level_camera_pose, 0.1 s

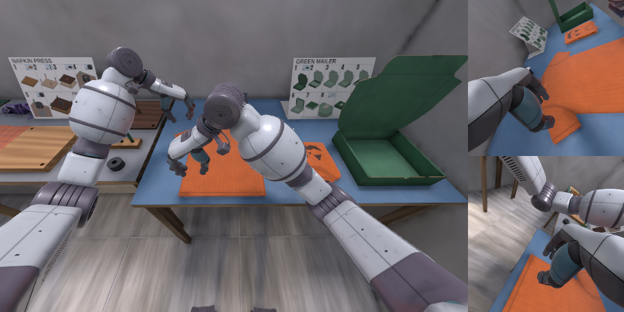R -134 420 290, 1 100 0, -100 1 0, 42, tips 22 27 153, 30 89 155, 6 90 154. L -230 413 566, 0 100 0, -91 0 -42, 43, tips 21 -26 153, 30 -90 154, 6 -90 154. Base. Head 0 50. Camera 1351, 0 77 64, 100 0 0
R466605323501600500400501500042t500500500i500500500m500500500 L442603392500600500409500458043t500500500i500500500m500500500 B500500500 E500500

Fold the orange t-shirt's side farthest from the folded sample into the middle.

R467605323501600500400501500042 L443603391500600500409500458043 B500521500
